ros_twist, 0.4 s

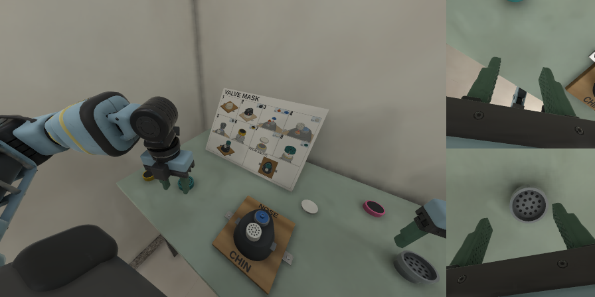R 520 -289 90, -1 -1 -100, 0 -100 1, 77. L 396 280 112, 0 1 -100, 23 -97 0, 50. Base. Camera 215 40 448, 71 37 -60, 46 -89 0

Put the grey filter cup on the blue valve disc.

right_twist: {linear: {x: -0.010, y: -0.029, z: -0.046}, angular: {x: 0.00, y: 0.00, z: 0.00}}
right_gripper: {position: 0.077}
left_twist: {linear: {x: -0.001, y: 0.007, z: -0.001}, angular: {x: 0.00, y: 0.00, z: 0.00}}
left_gripper: {position: 0.050}
cmd_vel: {linear: {x: 0.000, y: 0.000}, angular: {z: 0.000}}
